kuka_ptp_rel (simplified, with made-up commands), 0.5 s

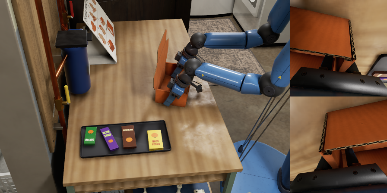R joints -15 9 80 -6 -65 15, 574 -108 803, 42 1 -91, -3 100 0, 36. L joints -15 8 82 -7 -66 18, 565 112 803, 42 1 -91, -2 100 0, 30. Torso joints 734. Base. Camera 379 1279 1822, 19 -74 -65, -97 -26 1

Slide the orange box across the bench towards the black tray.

R: PTP_REL {A1 -0.18, A2 -0.43, A3 2.85, A4 -0.29, A5 -2.11, A6 -0.07}
R: GRIP(43.6)
L: PTP_REL {A1 -0.09, A2 -0.41, A3 2.84, A4 -0.29, A5 -1.81, A6 -0.17}
